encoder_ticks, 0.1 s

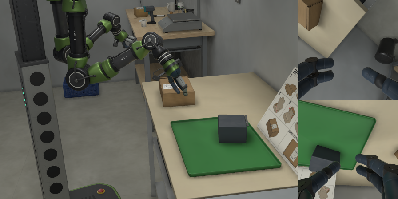R joints 27 -12 131 -26 -81 -113, 419 -419 1022, 41 0 -91, 0 100 0, 27, tips 0 -23 146, 12 21 147, -12 21 147. L joints 21 -7 124 -12 -85 -84, 509 344 1019, 65 -25 -72, -15 89 -44, 43, tips 0 30 129, 12 -30 130, -12 -30 131. Torso joints 724. Base. Camera -259 -1731 1589, 35 86 -38, 92 -39 -5
2359,1916,3539,1756,1124,759,27,0,-23,146,12,21,147,-12,21,147,2292,1969,3457,1911,1080,1097,43,0,30,129,12,-30,130,-12,-30,131,724,0,0,2048

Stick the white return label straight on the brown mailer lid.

2358,1916,3539,1756,1124,759,27,0,-22,145,12,21,147,-12,21,147,2328,1937,3516,1793,1095,871,43,0,31,129,12,-30,131,-12,-30,131,724,0,0,2048
